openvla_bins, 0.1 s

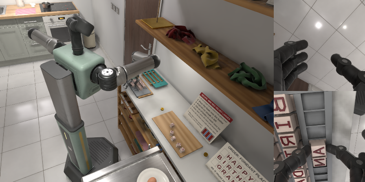R -37 -62 1646, -12 74 66, -89 21 -40, 21, tips 0 -21 144, 23 78 145, 0 18 146, -23 79 145. L -796 -221 1869, -7 76 65, -87 -36 33, 40, tips 0 29 145, 23 -28 147, 0 -28 147, -23 -28 147. Base. Camera 1104, 6 -75 -66

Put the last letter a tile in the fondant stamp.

128 128 127 128 128 128 53 128 126 128 128 128 128 128 129 128 128 128 128 128 128 128 128 128 128 81 128 128 128 128 128 128 128 128 128 128 128 128 128 128 128
